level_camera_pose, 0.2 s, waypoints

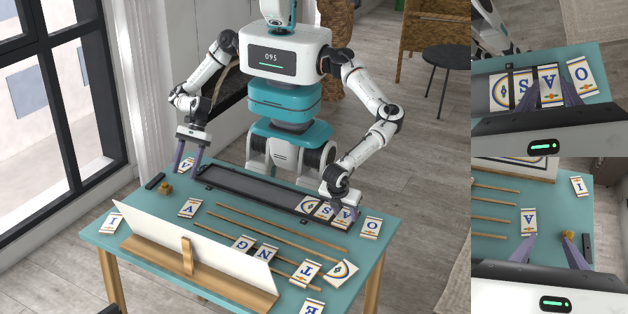R -232 1082 1653, -30 83 -48, -84 0 54, 70. L 332 1136 1449, 25 88 39, 84 0 -55, 54. Base. Camera 1168, -2 52 85, 100 4 0
R442770663470583452416500554070 L583784612525588539584500445054 B500500500

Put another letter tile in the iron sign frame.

L582785613525588539584500445045
